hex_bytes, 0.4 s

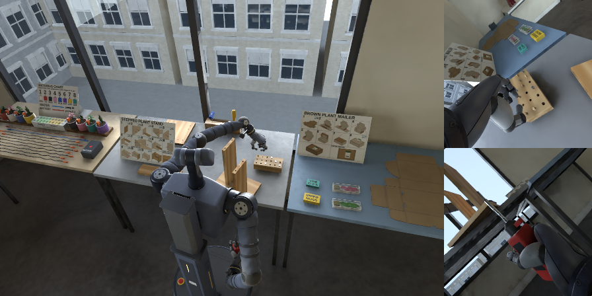R -54 1600 920, -38 -7 92, 90 -27 35, 0, tips 24 33 125, 21 47 113, 6 33 95, -8 32 95, -26 44 104. L 137 1307 1388, -2 100 -4, -95 0 32, 8, tips 18 -31 106, 18 -63 108, 7 -44 74, -10 -40 66, -22 -39 60. Base. Camera 2225, -5 67 74, 100 8 0

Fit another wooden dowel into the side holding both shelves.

800800800800800800FFF80080080080080080080080080080080080080080080070784F9F88097AB780EA1800800800800800800800800800800800800800800800800800800
